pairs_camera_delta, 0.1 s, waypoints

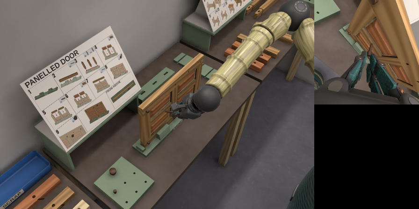R 85 32 1264, -34 22 92, 15 -95 28, 12. Camera 1187, 0 -66 -75

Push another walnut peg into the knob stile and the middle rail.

position x=+26 y=-41 z=+13 rotation rx=-9.5 ry=+1.3 rz=+18.8 grip=-12
